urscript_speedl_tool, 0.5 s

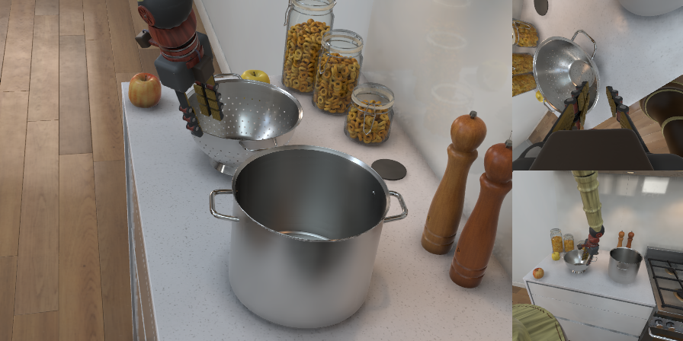R -50 670 1105, 21 92 33, -49 39 -78, 36. Camera 833, 4 58 82, 100 -7 0

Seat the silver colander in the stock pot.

speedl(in_tool([0.001, -0.004, 0.037, 0.00, 0.00, 0.00]), a=5)
rq_move(198)
